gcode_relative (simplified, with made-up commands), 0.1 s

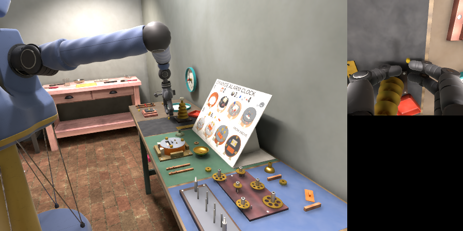R 531 -699 837, 3 -6 -100, 88 47 0, 13, tips 0 -19 159, 15 17 160, -15 17 160. Base. Camera -760 -1134 1281, 90 29 -32, 29 -96 -6

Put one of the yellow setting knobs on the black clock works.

G91 G1 X1.5 Y0.9 Z-2.3
